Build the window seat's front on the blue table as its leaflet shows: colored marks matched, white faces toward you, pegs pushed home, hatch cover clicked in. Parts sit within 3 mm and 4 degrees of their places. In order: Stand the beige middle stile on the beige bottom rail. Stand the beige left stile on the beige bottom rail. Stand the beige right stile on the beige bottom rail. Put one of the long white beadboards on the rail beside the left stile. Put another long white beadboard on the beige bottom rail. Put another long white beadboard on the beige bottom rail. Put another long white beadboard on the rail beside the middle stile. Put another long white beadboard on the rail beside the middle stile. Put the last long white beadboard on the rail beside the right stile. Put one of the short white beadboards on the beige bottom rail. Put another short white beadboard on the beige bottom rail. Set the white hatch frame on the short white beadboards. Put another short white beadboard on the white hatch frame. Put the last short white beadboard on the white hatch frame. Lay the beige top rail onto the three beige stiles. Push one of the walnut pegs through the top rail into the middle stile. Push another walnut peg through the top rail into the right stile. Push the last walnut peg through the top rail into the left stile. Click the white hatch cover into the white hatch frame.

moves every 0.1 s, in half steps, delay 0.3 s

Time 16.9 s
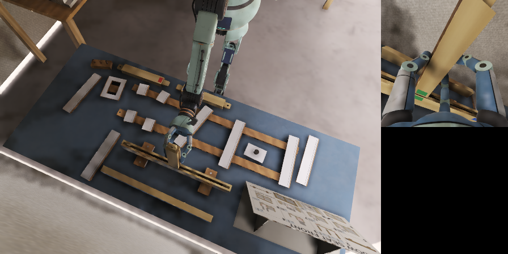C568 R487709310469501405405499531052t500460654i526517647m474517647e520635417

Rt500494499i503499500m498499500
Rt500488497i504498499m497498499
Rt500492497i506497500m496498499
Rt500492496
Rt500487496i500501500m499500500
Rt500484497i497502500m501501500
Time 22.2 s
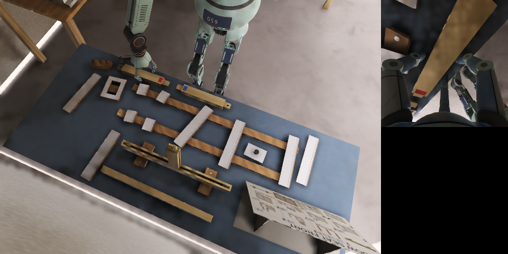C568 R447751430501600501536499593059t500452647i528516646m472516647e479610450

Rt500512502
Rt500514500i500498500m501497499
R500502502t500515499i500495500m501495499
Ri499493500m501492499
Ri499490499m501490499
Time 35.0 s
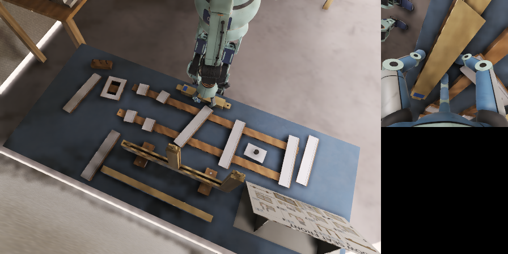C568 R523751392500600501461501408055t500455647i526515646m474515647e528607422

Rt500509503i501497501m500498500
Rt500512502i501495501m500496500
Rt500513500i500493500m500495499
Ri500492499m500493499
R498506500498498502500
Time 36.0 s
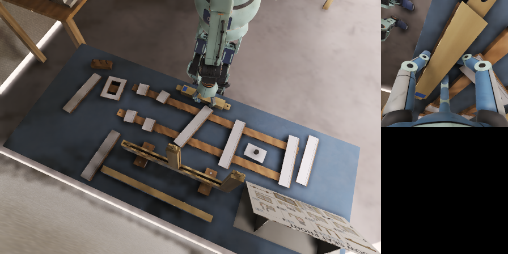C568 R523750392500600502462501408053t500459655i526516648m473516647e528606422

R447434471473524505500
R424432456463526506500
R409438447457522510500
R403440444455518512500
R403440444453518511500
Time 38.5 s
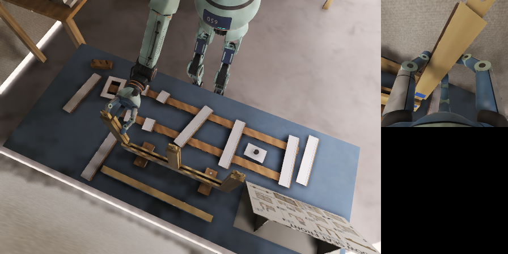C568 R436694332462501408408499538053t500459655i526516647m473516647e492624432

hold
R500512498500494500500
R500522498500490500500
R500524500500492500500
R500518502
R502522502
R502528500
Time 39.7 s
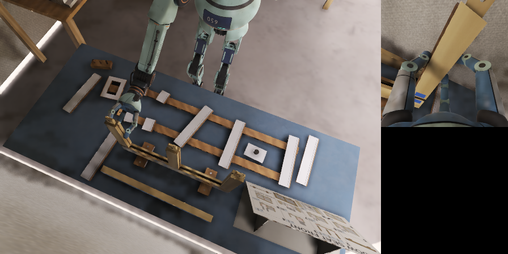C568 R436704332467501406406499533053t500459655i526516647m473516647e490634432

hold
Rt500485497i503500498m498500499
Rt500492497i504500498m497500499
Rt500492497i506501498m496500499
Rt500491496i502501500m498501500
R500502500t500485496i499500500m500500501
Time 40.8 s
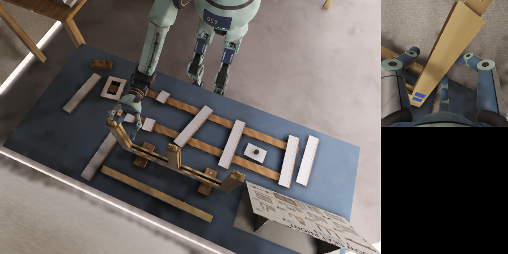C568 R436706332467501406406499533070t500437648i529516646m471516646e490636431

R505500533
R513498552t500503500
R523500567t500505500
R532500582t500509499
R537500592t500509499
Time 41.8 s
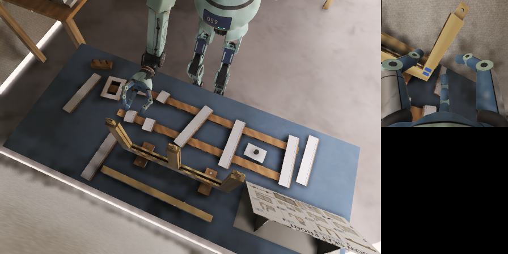C568 R446706360466501406406499534062t500447647i528516646m472517646e487623436

hold
hold
hold
B501499500
B504496500
B508491500
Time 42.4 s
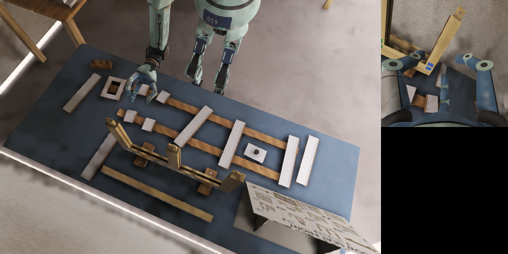C568 R449706367467501406406499533061t500449647i528516646m472517646e485620438

B513486500
B517481500
B519477501
B522474501
B525471500
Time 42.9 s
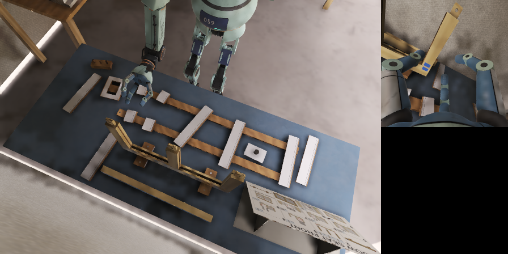C568 R443706365467501406406499533061t500449647i528516646m472517646e481620437

B528468500
B530466501
B531465501
B531464500
B532463500
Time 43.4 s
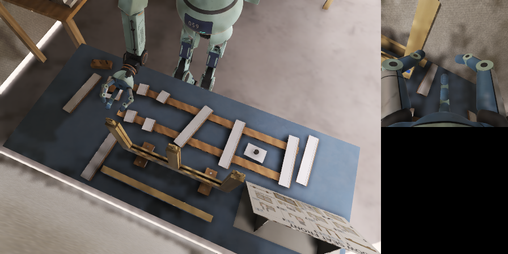C568 R424706358467501406406499533061t500449647i528516646m472517646e462620430

B531464501
B530465501
B529466501
B528469500
B525472500
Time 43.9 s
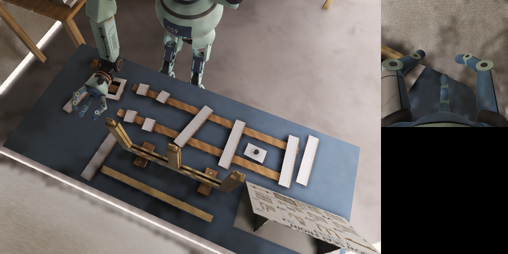C568 R399706349467501406406499533061t500449647i528516646m472517646e437620422

B521475500
B518479501
B515483501
B511487500
B507492500
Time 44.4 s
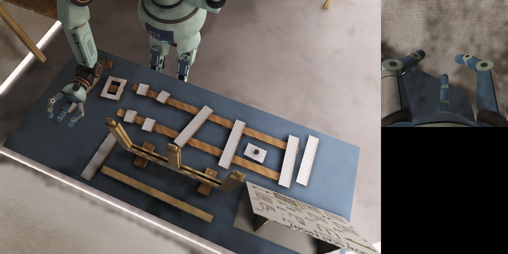C568 R379706342467501405405499533061t500449647i528516646m472517646e416620415

hold
hold
hold
hold
hold
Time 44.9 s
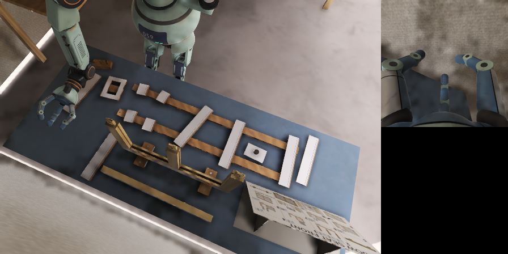C568 R373706340468501405405499532061t500449647i528516646m472517646e408620412

R508500521
R524500545502500498500
R544502561507500491500
R566506563514498479500
R587512537525498466500
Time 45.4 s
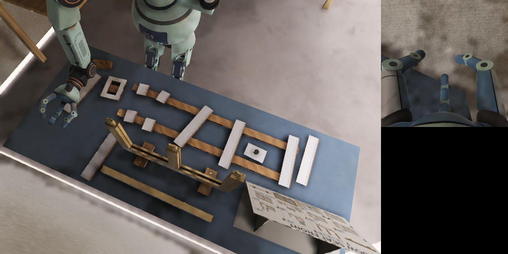C568 R374706344467501405405499533061t500449647i528516646m472517646e408620413

R603518510537498455500
R615520499541498450500
R621522498541500450500
R625524496543502452500
R627524497543504456500
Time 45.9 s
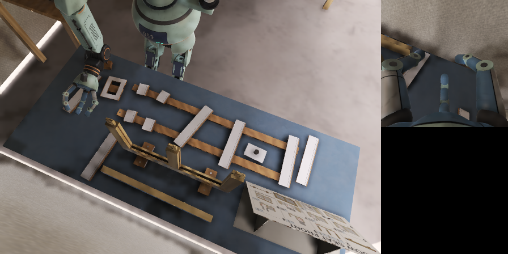C568 R397710354473531409408519534061t500449647i528516646m472516646e416605413

R625524494542506460500
R623524494542506464500
R623524494541508470500
R625524496541510474500
R627526497542504480500
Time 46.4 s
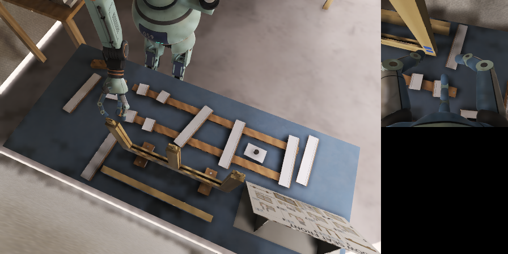C568 R432718354491571430422538549061t500449647i528516646m472516646e439588411

R627526495543494488500
R625526494542482498500
R625526494540474504500
R633530497540478506500
R631530499538486506500
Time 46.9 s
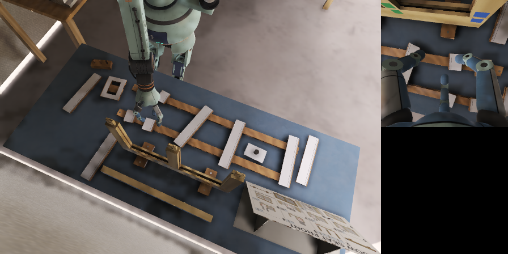C568 R466725355503593464429527564061t500449647i528516646m472516646e461585408

R613532499532498503500
R587536499524508502500
R548538499514508501500
R514536499
R498522500
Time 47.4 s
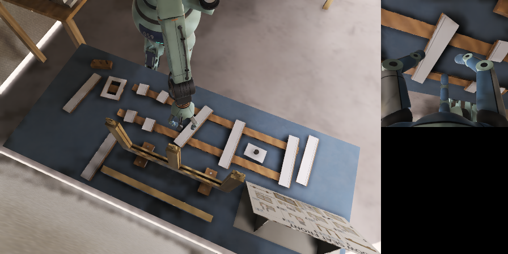C568 R499734355501600497420502560061t500449647i528516646m472516646e482595401

hold
hold
hold
R500500500t500495500i498499500m502499500
hold
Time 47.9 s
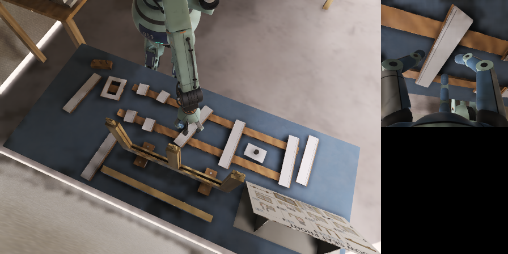C568 R503740355500600501422500563061t500449647i528516646m472516646e487603398

hold
Rt500498500
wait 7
R502500500
hold
hold
hold
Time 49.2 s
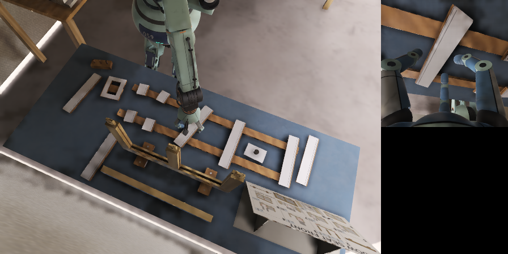C568 R503740355500600501422500563062t500444647i526515646m474515646e487603398

R490524497
R484546494502500500500
R488550497
R496540500
R500522500
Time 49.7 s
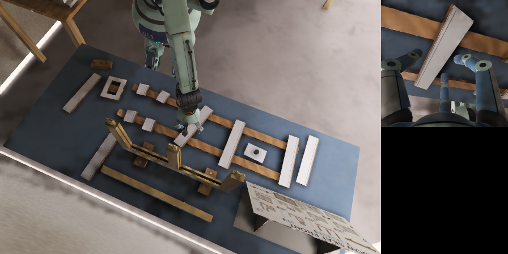C568 R501743355500600501422499563062t500444647i526515646m474515646e487604397

hold
hold
Rt500513500
hold
Rt500512500
Rt500511499
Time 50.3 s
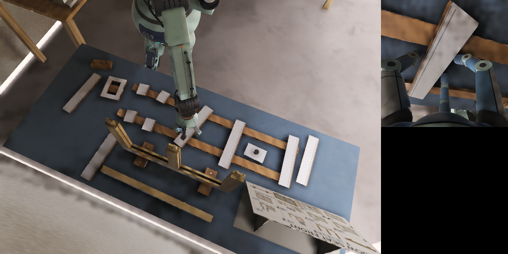C568 R501750354500600502422499562062t500444647i526515646m474515646e487612394

Rt500512499i501498501m499498501
Ri501496501m499497501
Ri501493500m499494500
Ri499492499m500492500
Ri498491498m501492499
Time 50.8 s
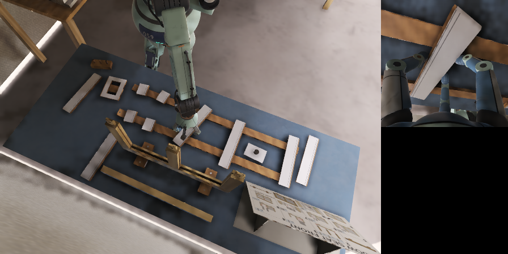C568 R501750354500600502422499563055t500456647i526518647m474517647e487612394

hold
hold
R500476498
R502450496494498497500
R512430481477498488500
R524420464460498480500
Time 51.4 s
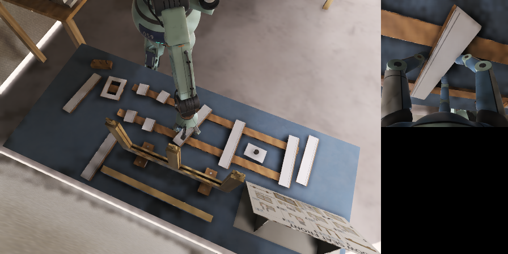C568 R501750354500600502422499562054t500456648i526516647m474516647e487612394

R529420453446498480500
R531424449437498486500
R535424447435496491500
R537426447434496499500
R535434451437498512500
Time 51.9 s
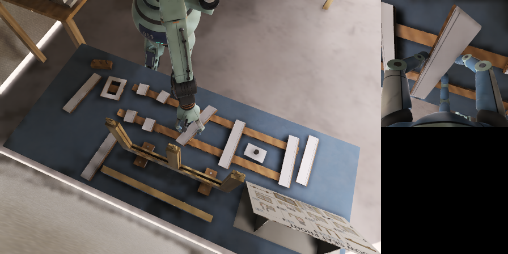C568 R505732346512596474422526558055t500456648i526516647m474516647e484595402

R533438453437500526500
R530444457444504535500
R530446457446508541500
R530452459449516543500
R532454461453522546500
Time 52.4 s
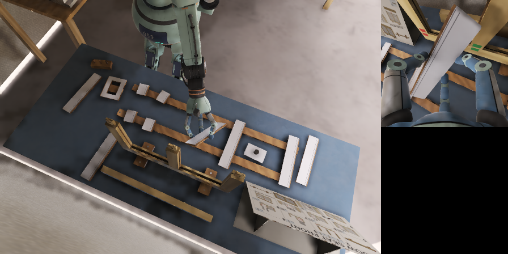C568 R515711331510565424418549530054t500456648i526516647m474516647e492590407

R530456459455528544500
R525460454460532538500
R506472440469528527500
R490486423478522518500
R482510420489512509500
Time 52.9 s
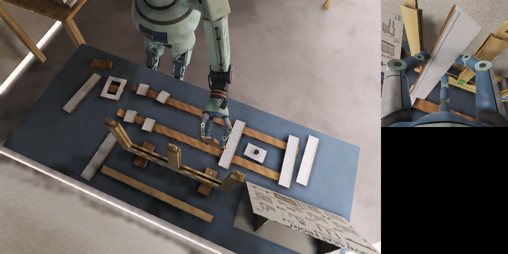C568 R522696319479522405407525527054t500456648i526516647m474516647e510603406

R483528428
R491534447
R499532470
R503522486
hold
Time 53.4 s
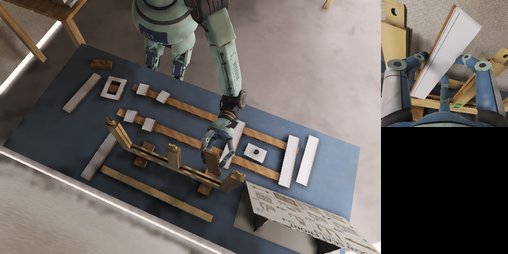C568 R519694300461502408410517539054t500456648i526516647m474516647e513623400

hold
hold
R504510498
R506520499
R508522499
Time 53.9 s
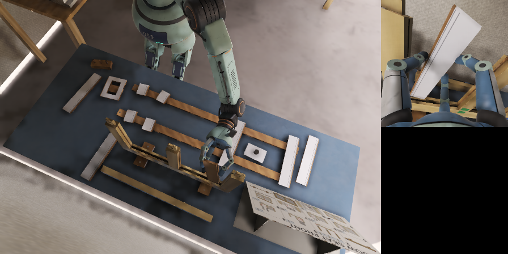C568 R519698296461502408409517538054t500456648i526516647m474516647e513629399

R506516499
R508508497
R510504497
R508502497
hold
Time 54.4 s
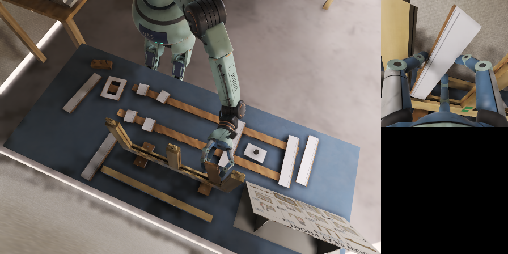C568 R521702295461502408409517538054t500456648i526516647m474516647e514634399

hold
hold
Rt500488500i503500500m497500499
Rt500487500i505500499m496500499
Rt500486500i505500499m495500499
Rt500491499i502501499m498501499
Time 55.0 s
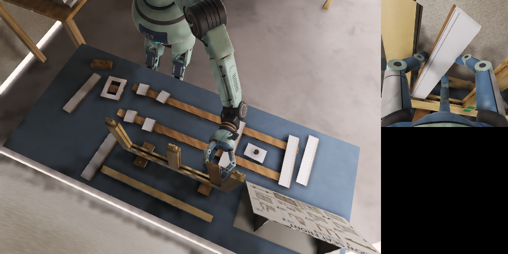C568 R522703295461502408409517538055t500456648i526516647m474516647e514635399

Rt500500499i499500500m501500500
Rt500504499i498500501
Rt500507499i498500501
Rt500508499m501500500
Rt500502500
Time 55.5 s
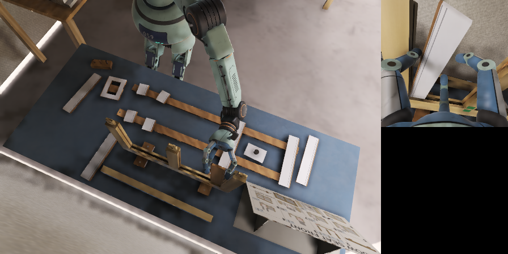C568 R522703295461502408409517538067t500443647i530516646m471516646e514635399

Rt500498501
Rt500497501
Rt500499500
hold
R500500502500494500500
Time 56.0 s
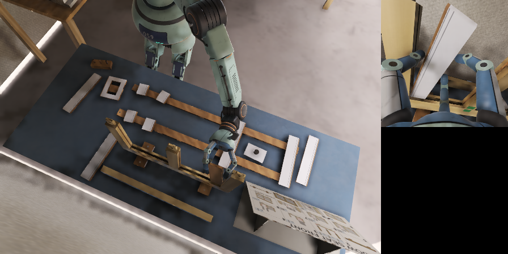C568 R522703295462502408409517538062t500448647i528516647m472516646e514635399

R498500504500480500500
R495500506500470502500
R495500508500464502500
R501502506502462504500t500501500
R508506501503468510500
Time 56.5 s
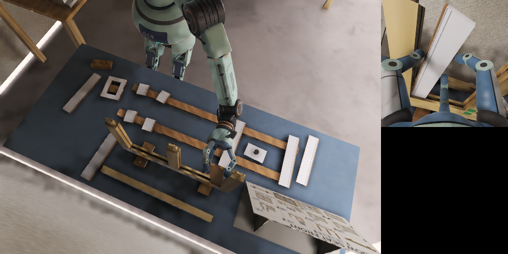C568 R522703295471502404406517529062t500448647i528516647m472516646e512632398

R514508497501476514500
R517510494501488514500
R517510492500496516500
R519506492500498516500
R515506495501500512500
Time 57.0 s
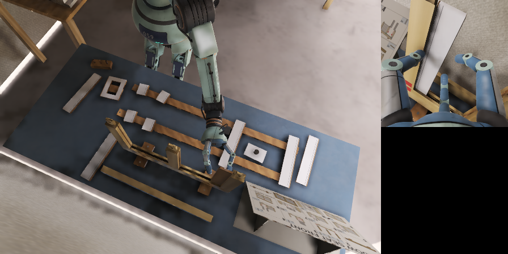C568 R525704296498502400400509502061t500449647i528516647m472516646e505627395

hold
hold
hold
R496500516
R497500532
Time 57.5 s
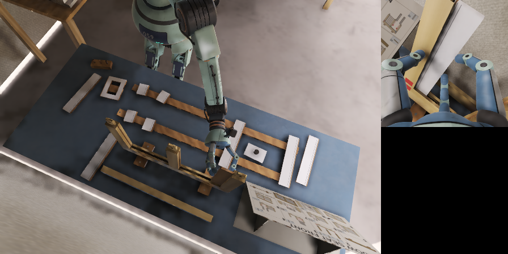C568 R528706295498502400400499502061t500449647i528516647m472516646e506630395

R504498545
R509500551
R510500541
R507500527
R503500512
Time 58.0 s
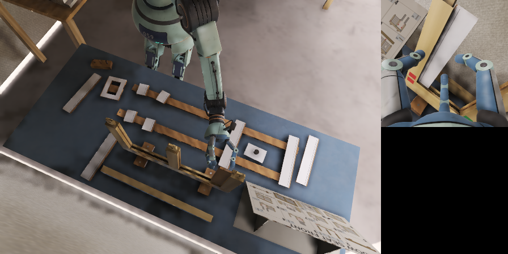C568 R528705302499502400400499501061t500449647i528516647m472516646e507627396

hold
hold
hold
R502504504509496495500
R505508509520490486500
R509510513532488479500
